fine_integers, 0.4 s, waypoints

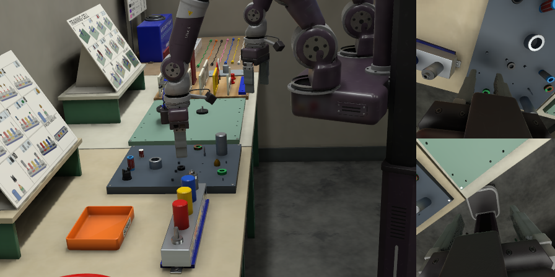R 352 -80 155, 0 0 -100, 0 -100 0, 94. L 370 342 87, 0 0 -100, 56 -83 -1, 38. Base. Camera -443 1526 648, 49 -80 -35, -86 -50 -6
35151,-8031,15512,31391,3,-23,9400,37003,34175,8718,-30003,-9114,43,3790,0,0,0

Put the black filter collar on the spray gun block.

35166,-8045,15507,31400,1,-42,9400,40668,29327,6033,-25068,-18890,74,3790,14,-3,-1
